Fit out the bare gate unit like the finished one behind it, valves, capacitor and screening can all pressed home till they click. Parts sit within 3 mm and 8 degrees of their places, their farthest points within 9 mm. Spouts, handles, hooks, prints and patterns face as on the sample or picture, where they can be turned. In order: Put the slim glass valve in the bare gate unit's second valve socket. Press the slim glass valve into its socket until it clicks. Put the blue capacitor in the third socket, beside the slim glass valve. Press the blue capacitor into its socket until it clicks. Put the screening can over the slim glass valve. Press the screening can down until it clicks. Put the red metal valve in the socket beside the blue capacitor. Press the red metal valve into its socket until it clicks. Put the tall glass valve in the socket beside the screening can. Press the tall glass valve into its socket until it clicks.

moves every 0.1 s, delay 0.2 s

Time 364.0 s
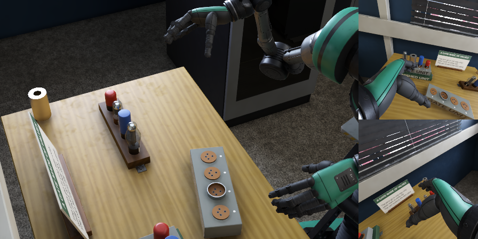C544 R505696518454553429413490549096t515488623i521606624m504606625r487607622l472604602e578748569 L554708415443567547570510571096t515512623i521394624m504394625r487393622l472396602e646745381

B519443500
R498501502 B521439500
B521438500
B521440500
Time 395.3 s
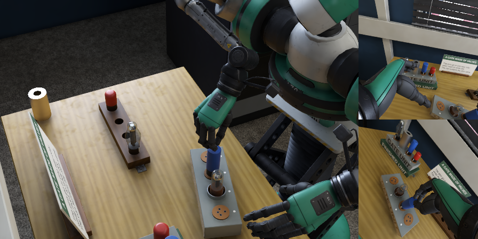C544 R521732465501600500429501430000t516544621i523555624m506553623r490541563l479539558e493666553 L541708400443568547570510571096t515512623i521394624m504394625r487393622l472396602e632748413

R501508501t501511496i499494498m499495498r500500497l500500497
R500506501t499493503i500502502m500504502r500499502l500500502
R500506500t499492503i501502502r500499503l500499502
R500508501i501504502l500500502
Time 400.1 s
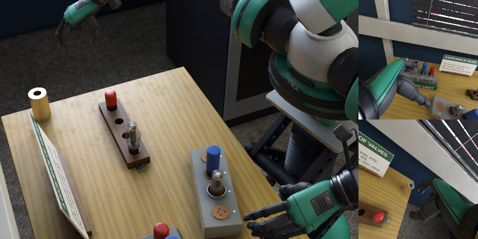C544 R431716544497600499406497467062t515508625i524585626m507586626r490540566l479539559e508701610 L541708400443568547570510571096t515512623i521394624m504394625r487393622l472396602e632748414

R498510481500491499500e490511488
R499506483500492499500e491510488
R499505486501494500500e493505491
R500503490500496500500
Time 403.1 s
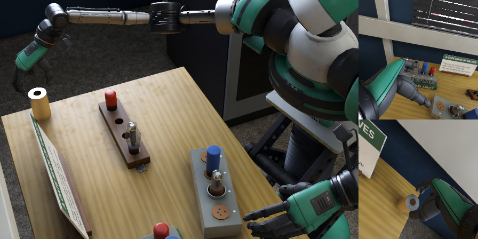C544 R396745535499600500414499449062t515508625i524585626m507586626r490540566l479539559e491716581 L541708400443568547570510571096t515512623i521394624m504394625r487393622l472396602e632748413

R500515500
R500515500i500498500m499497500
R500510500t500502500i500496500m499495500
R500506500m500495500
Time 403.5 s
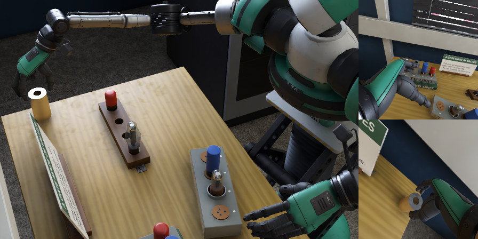C544 R396751535500600499414500449062t515508625i524585626m507586626r490540566l479539559e492718582 L541708400443568547570510571096t515512623i521394624m504394625r487393622l472396602e632748413

Ri500496500m500495500
Rt500502500i500495500m500495500
Ri500495500m500494500
Rt500503500i500494500m500494500
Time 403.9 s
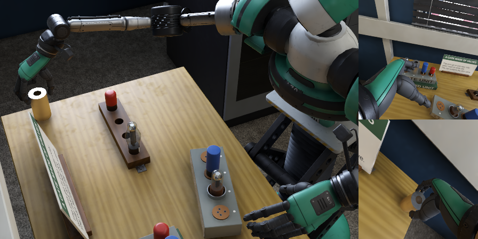C544 R396754535500600499414500449055t515510625i524580626m506579626r490540566l479539559e492719582 L541708400443568547570510571096t515512623i521394624m504394625r487393622l472396602e632748413

Ri500493500m500494500
Rt500498499i500493499m500500499
Rt500501499i500498499m500498499
Rt501509499i499497499m500496499r500501499l500500499
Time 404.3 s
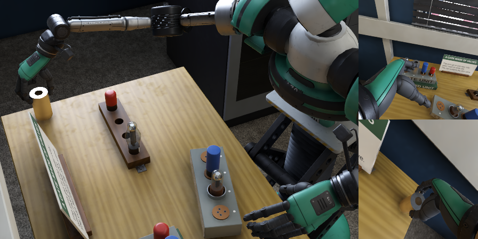C544 R396754535500600499414500449048t515511625i524574626m506574626r490540566l479539559e492719582 L541708400443568547570510571096t515512623i521394624m504394625r487393622l472396602e632748413

Rt501518498i499495499m500493498r500500497l501500497
Rt501520498i499492499m500492498
Rt501518498r500500497l501501497
Rt501519498i499490498m500489497r500500497l501501497
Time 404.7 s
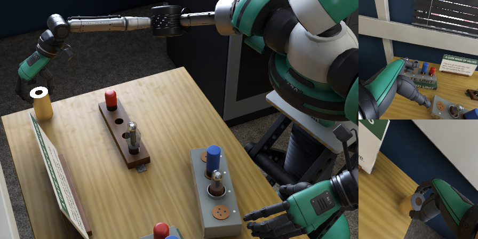C544 R396754535500600499414500449046t515512624i524573625m506573625r490540564l479539558e492719582 L541708400443568547570510571096t515512623i521394624m504394625r487393622l472396602e632748413

R500498500
R500496500r500500497l500500498
R501492500
R503481497500498500500m499490497r500501497l500500498
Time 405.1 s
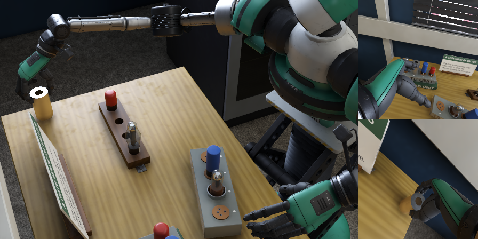C544 R396753535500600499414500449046t515512624i524572625m507573625r491540561l479540554e492719582 L541708400443568547570510571096t515512623i521394624m504394625r487393622l472396602e632748413

R507469493500496500500
R517458482500492500500
R528454471500487500500r499501499l500501499
R538451460500481500500e497488498
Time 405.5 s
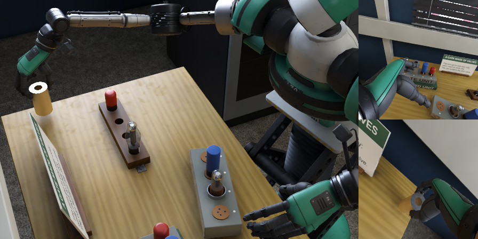C544 R397747534500600499416500446046t515512624i524572625m506573625r491541558l479540552e491717582 L541708400443568547570510571096t515512623i521394624m504394625r487393622l472396602e632748413

R545451455500478500500
R550451454500476500500r500501499l500501499
R552453454500476499500
R553456456499475499500
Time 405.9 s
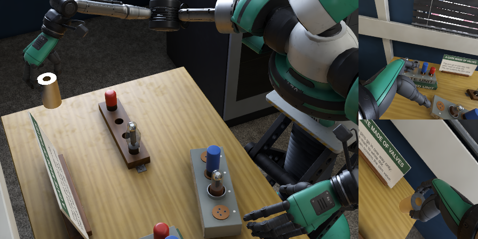C544 R411727519499600499430499428046t515512624i524572625m506573625r490541557l479541552e490713581 L541708400443568547570510571096t515512623i521394624m504394625r487393622l472396602e632747413

R553461457499476499500
R554470459500476499500
R555478460500476499500
R556488461500475500500
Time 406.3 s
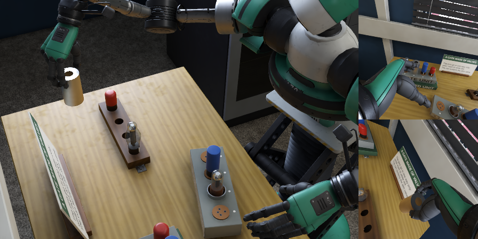C544 R432709501499600499458499409046t515512624i524572625m506573625r490542556l478542551e487709574 L541708400443568547570510571096t515512623i521394624m504394625r487393622l472396602e632748413

R556494461499475500500e498502480
R557498462499476499500
R557500463500476499500
R557502463500476499500
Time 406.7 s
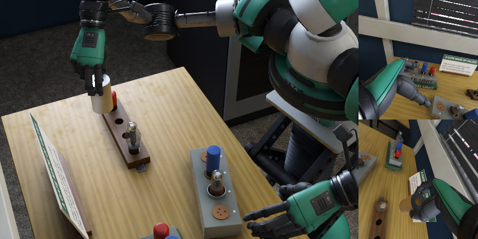C544 R457703483499600499496499400046t515512624i524572625m506573625r490542556l478542551e486709562 L541708400443568547570510571096t515512623i521394624m504394625r487393622l472396602e632748413

R557503464500476500500
R558508466499476500500
R559513467499476500500
R560517469500477499500
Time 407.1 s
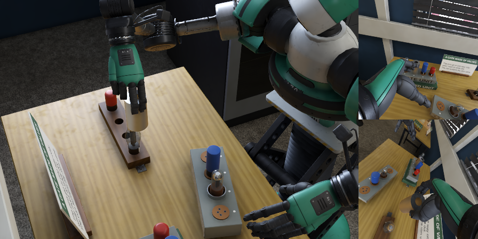C544 R480704468499600499529499404046t515512624i524572625m506573625r490542556l478542551e486712550 L541708400443568547570510571096t515512623i521394624m504394625r487393622l472396602e632748413

R560518471500477500500
R558519474500478500500
R555518477500479500500
R546514482499483500500
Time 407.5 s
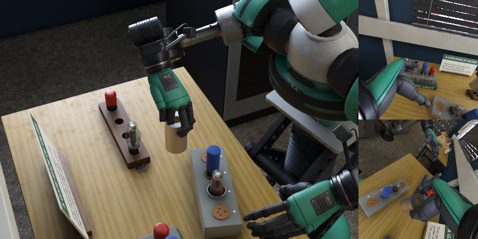C544 R502710457500600498556499417046t515512624i524572625m506573625r490542556l478542551e489715540 L541708400443568547570510571096t515512623i521394624m504394625r487393622l472396602e632748413

R536511487499487500500
R524507493500491500500
R514505496500495499500
R506502498
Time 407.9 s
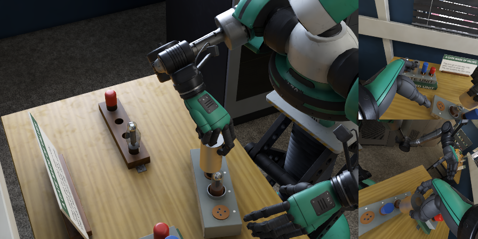C544 R521716449500600498575499433046t515512624i524572625m506573625r490542556l478542551e493718529 L541708400443568547570510571096t515512623i521394624m504394625r487393622l472396602e632748413

Rt500519498m500490497r500501499
R500499500500500500500
hold
hold
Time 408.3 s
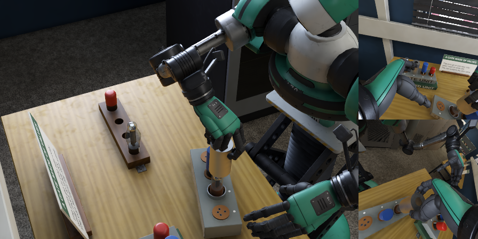C544 R525718448501600498578498437046t515512624i524572625m506573625r490542556l478542551e494719527 L541708400443568547570510571096t515512623i521394624m504394625r487393622l472396602e632748413

hold
R499504501
R499509502500500501500e498502506
R499516502
R499521501499500501500
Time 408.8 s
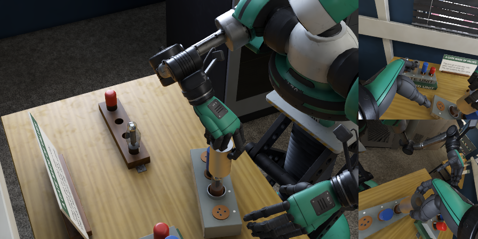C544 R525719448501600498578498437046t514511624i524572625m506573625r490543556l478542551e494720528 L541708400443568547570510571096t515512623i521394624m504394625r487393622l472396602e632748413

R499525501
R500525500
R500524500
R500521500
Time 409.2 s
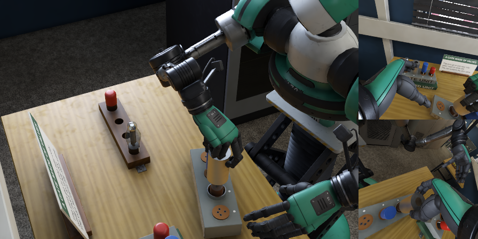C544 R524726448499600497578499437046t514511624i524572625m506573625r490543556l478542551e494723531 L541708400443568547570510571096t515512623i521394624m504394625r487393622l472396602e632748413

R500515501
R500509500
R500503500
hold
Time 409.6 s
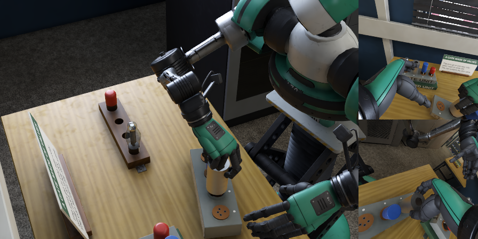C544 R524735448499600497578499437046t514511624i524572625m506573625r490543556l478542551e495728534 L541708400443568547570510571096t515512623i521394624m504394625r487393622l472396602e632748413

hold
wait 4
R501501501
R501502501
R501503501
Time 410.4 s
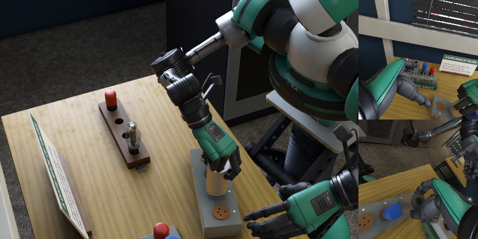C544 R524736448499600497578498437046t514511624i524572625m506573625r490543556l478542551e495728534 L541708400443568547570510571096t515512623i521394624m504394625r487393622l472396602e632748413

R500503500
R500504500
R500505500t502520497m500489496
R500507500
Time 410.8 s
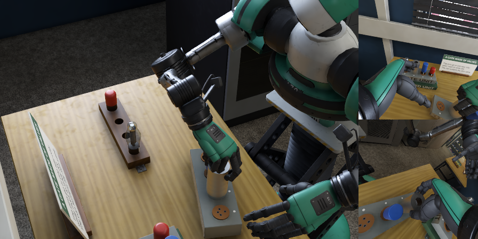C544 R525737448499600497578498437046t514511624i524572625m506573625r490543556l478542551e495729535 L541708400443568547570510571096t515512623i521394624m504394625r487393622l472396602e632748413

R500507500
R500505500
hold
hold
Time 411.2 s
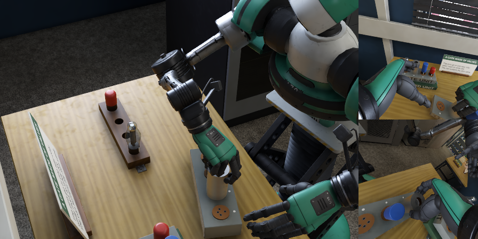C544 R525740448499600497578498437045t515511624i524571625m506572625r490543556l478542551e496731536 L541708400443568547570510571096t515512623i521394624m504394625r487393622l472396602e632748413

R500499500501500500500t500515499i499494499m500492498
R500498500t500505500i500498500m500497500
Rt500499500i500501500m500501500
R501497501t500499500i500501500m500501500
R500495501t500499500i500502500m500502500
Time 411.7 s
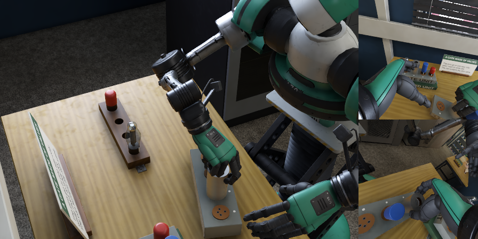C544 R525740448499600498578499437047t515510624i524572626m506573625r490543556l478542551e496730535 L541708400443568547570510571096t515512623i521394624m504394625r487393622l472396602e632748413

R500493501t500498500i500502500m500502500
R499490500t500495500i500507500m500507500r500499501l500499501
R499488501t500505500i500496500m500497500r500497511l501497509
R498487501501500499500t500512500i500489500m500490500
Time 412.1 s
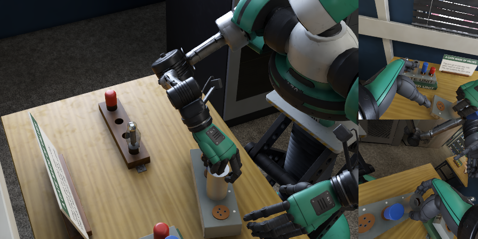C544 R525737448499600498578499437054t515507625i524576626m506577625r490543556l478541551e495729535 L541708400443568547570510571096t515512623i521394624m504394625r487393622l472396602e632748413

R499488501t500513500i500487500m500488500
R499492501t500513500i499494500m500495500
R499496501t500512500i499497500m500495500
R500500500t500511500
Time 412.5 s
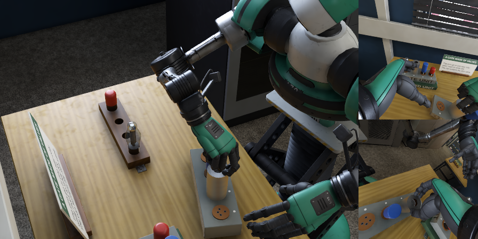C544 R524733449500600498578499437033t515518625i524565626m506567625r490540566l479539559e495727533 L541708400443568547570510571096t515512623i521394624m504394625r487393622l472396602e632748413

R500503500t500503499i500498499m500496499r500500499l500501499
R500506500t500501500i500501500m500501500l500501500
R500507500
R500507500
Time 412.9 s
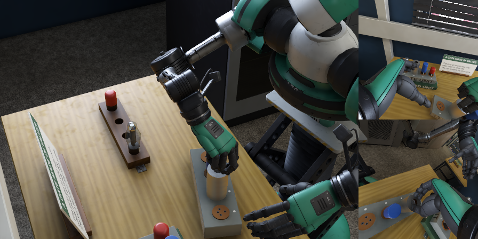C544 R524733449500600499578499437020t515528624i523563625m506563625r490540566l479539559e495727533 L541708400443568547570510571096t515512623i521394624m504394625r487393622l472396602e632748413

R500507500t500501500
R499510500r500500501
R499512500
R499513499i501502500
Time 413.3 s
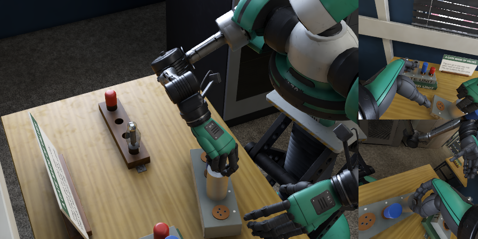C544 R524734449500600498578499437022t515528625i523564625m506565625r490540566l479540560e495728534 L541708400443568547570510571096t515512623i521394624m504394625r487393622l472396602e632748413

R499513499
R499514499t500502500
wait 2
R499509499t499495500i500509500m500507500
R499504499t499488500i500516500m500514500
R499494500t499486500i500518500m500515500
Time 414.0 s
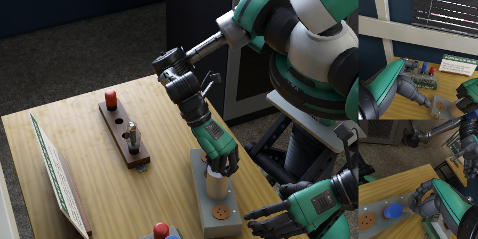C544 R524735449499600498577499437023t515528624i524565625m506566625r490540566l479540560e495728534 L541708400443568547570510571096t515512623i521394624m504394625r487393622l472396602e632748413

R498484502500499499500t499484500i500514500m500513500
R493479509500498500500t500493500i500501500m500503500
R486482518500496500500t501500500i500495500m500497500
R473489531500494500500t501503501i500494501
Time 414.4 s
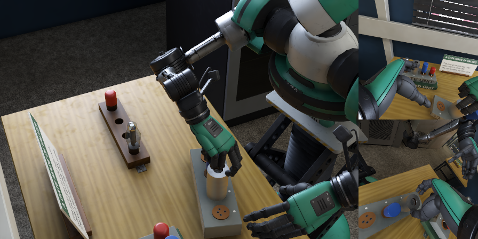C544 R523731449500600499578499438053t514514624i524583625m506581625r490540566l479540560e495727533 L541708400443568547570510571096t515512623i521394624m504394625r487393622l472396602e632748413

R463495542500492499500t500503500m500497500
R457499549500490499500t500502500e487492544
R456500552501489500500e485482550
R455499553501489500500e487476551
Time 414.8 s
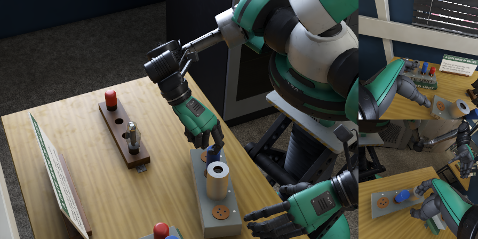C544 R512727463501600498583499445046t515516624i524577626m506577625r490540566l479540560e492725541 L541708400443568547570510571096t515512623i521394624m504394625r487393622l472396602e632748413

R455499553501489500500e492476548
R455499552501489500500e496475545
R455500552501490500500e499474540
R455502552501490500500e502475537
